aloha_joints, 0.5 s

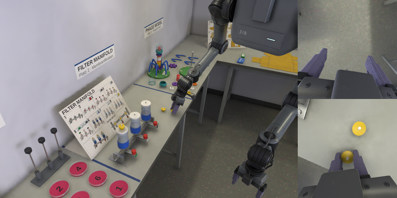R joints -38 14 1 107 1 -55 42, 237 -346 30, 25 -16 -96, -55 -84 0, 28. L joints 2 0 4 84 5 -85 -8, 438 275 61, 0 0 -100, 0 -100 0, 94. Torso joints 625. Base. Camera 1116 437 904, -54 -63 -56, -76 65 0
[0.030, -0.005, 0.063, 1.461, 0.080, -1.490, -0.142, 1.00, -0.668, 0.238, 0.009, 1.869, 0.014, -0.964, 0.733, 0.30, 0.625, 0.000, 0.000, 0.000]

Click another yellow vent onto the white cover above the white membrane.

[0.030, -0.004, 0.063, 1.461, 0.080, -1.491, -0.142, 1.00, -0.558, 0.266, -0.083, 2.046, 0.112, -1.246, 0.705, 0.20, 0.625, 0.000, 0.000, 0.000]
